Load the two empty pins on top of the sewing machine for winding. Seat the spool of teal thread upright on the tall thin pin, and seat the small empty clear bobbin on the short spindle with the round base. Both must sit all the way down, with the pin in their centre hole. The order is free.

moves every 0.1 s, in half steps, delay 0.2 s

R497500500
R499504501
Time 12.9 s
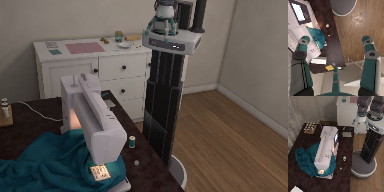C528 R526583539500600500594500467119t500431623i559534623m441534623e531500590

R499514501e500514500
R497530503e501532501
R496544502e500546500
R497554500e500548497
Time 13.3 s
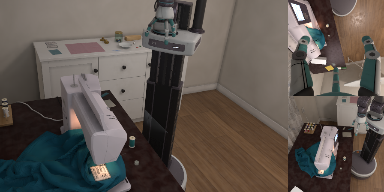C528 R526585539500600500594500467119t500431623i559534623m441534623e531501590

R497556500e500548494
R499550501e500546497
R499544501e500544500
R499542501e500544500
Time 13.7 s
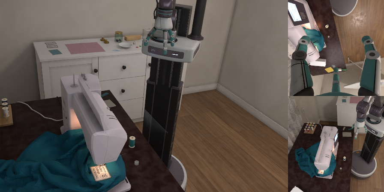C528 R526596539500600500594500467119t500431623i559534623m441534623e531510589

R497544500e500544500
R496544502e500544500
R497542500e500544500
R499540501e501544501
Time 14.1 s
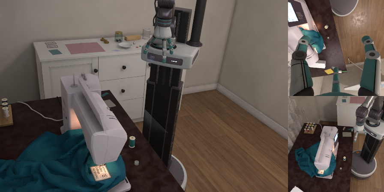C528 R526605539500600500594500467119t500431623i559534623m441534623e531519589

R499538501e500544503
R497530503e502542507
R497516500
hold
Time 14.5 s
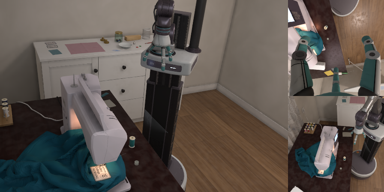C528 R526613539500600500594500467119t500431623i559534623m441534623e531528589

hold
hold
hold
R494516495500504500500t500501500i499499500m501499500
R491534486500510500500t500508502i490494503m510494503
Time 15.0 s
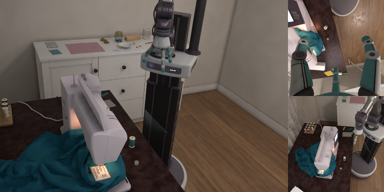C528 R526614539500600500594500467119t500431623i559534623m441534623e531531590

R486560474500512500500t500504500i496498500m504498500
R485580464500512500500t500504499i497498499m503498499
R480594457500512500500t500502499i500500498m500500498
R479598455500514500500t500508499i498499499m502499499
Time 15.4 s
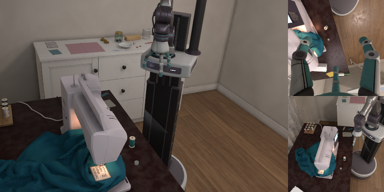C528 R525621537500600501592500462111t500437624i553531625m447531625e530533584

R479600455497512500500t500503500i496498500m504498500
R479602455497512500500t500508500i496498500m504498500
R480600457497512500500t500502500i496498500m504498500
R480600457500512500500t500508500i496498500m504498500
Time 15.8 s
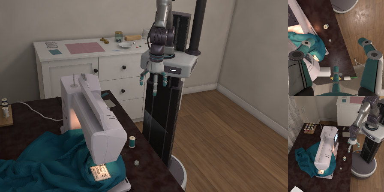C528 R522638529500600502589501455106t500441623i552530623m448530623e527543567

R480600457497512500500t500506500i496498500m504498500
R479602455497514500500t500506500i491495500m509495500
R480600457497512500500t500505500i496498500m504498500
R480600457499512499500t500506500i492495500m508495500
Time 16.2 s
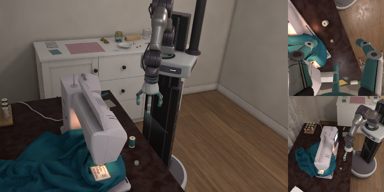C528 R518661518500600501585501447094t500449623i547527623m453527623e523558552

R480600457497512500500t500506500i496498500m504498500
R480600457497512500500t500506500i496498500m504498500
R482600458497512500500t500505500i496498500m504498500
R482598461500512500500t500506500i496498500m504498500
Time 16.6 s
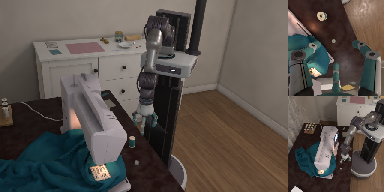C528 R514681509500600501580501440078t500455623i540523623m460523623e519578542

R485590467500512500500t500504500i496498500m504498500
R488580475497514500500t500509500i491495500m509495500
R494564486497514500500t500512500i490494500m510494500
R497546494497512500500t500512500i490494500m510494500
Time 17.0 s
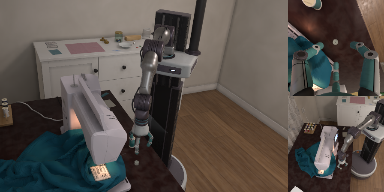C528 R510701501500600502574501433068t500462623i536521623m464521623e518602538

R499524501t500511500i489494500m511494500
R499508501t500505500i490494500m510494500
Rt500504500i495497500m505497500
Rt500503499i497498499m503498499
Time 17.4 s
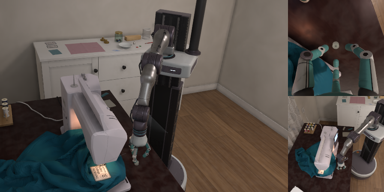C528 R510712499500600501569501428043t500475623i526515623m474515623e518614539

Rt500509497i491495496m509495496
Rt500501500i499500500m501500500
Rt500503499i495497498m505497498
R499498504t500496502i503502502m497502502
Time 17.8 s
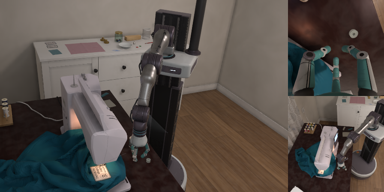C528 R510712499500600500569500428028t500480622i518511622m481511622e518614539

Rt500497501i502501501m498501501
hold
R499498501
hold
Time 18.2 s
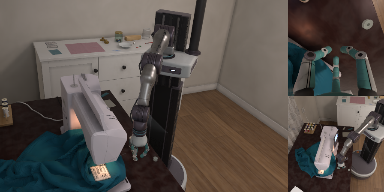C528 R510712499500600500569500428026t500480623i517510623m483510623e518614539

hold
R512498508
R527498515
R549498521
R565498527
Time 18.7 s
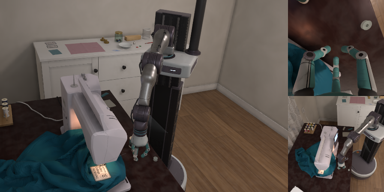C528 R511712500500600500569500428029t500479623i518510623m482510623e518613539

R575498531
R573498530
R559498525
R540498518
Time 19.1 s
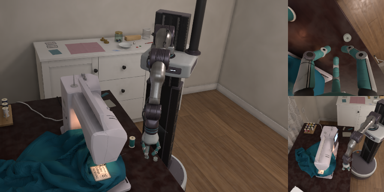C528 R524711505500600500569500428029t500479623i518510623m482510623e525607537

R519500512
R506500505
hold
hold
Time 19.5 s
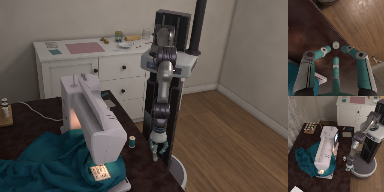C528 R531712508500600500569500428029t500479623i518510623m482510623e531604536

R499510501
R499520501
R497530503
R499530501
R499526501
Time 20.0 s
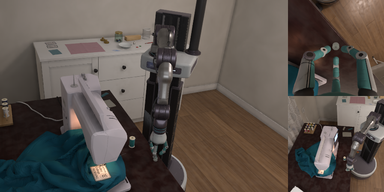C528 R532714508500600501569501428029t500479623i518510623m482510623e531607536

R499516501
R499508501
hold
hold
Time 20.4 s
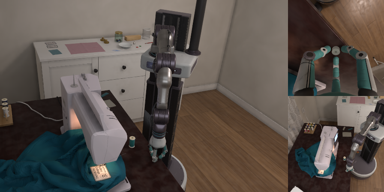C528 R531719508500600501569500428029t500479623i518510623m482510623e531612537

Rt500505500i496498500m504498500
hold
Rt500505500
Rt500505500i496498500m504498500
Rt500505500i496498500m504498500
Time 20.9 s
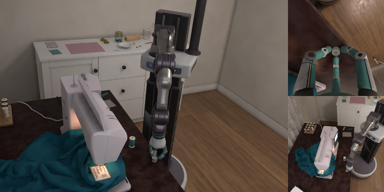C528 R531719508500600500569500428025t500481623i517510623m483510623e531613537

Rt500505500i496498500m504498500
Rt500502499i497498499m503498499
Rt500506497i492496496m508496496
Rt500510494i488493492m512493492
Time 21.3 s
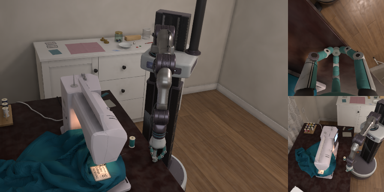C528 R531719508500600500569500428017t500486624i514508624m486508624e531613537

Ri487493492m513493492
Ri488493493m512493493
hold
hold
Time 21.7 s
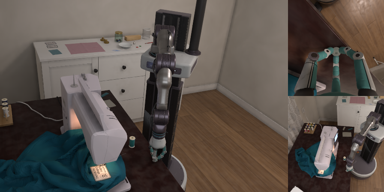C528 R531719508500600500569500428015t500487623i513507622m487507622e531613537

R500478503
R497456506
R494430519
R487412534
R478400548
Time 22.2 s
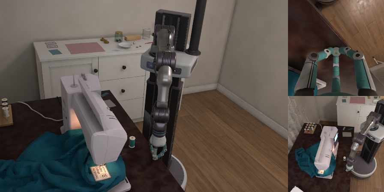C528 R531715508500600500569500428015t500487623i513507622m487507622e531608537

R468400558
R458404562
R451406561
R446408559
